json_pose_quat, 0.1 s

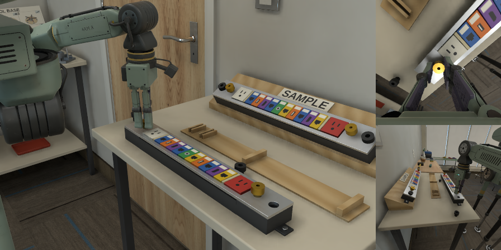R 502 44 66, 0 1 -100, -74 -68 0, 22. Base. Camera 51 -738 438, 55 73 -40, 80 -61 -2
{"arm": {"position": [0.502, 0.044, 0.066], "rotation": [0.002, -0.915, 0.403, 0.001], "gripper": 0.022}, "base": [0.000, 0.000, 0.000]}

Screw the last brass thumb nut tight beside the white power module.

{"arm": {"rotation": [0.001, -0.917, 0.399, -0.003], "gripper": 0.032}}
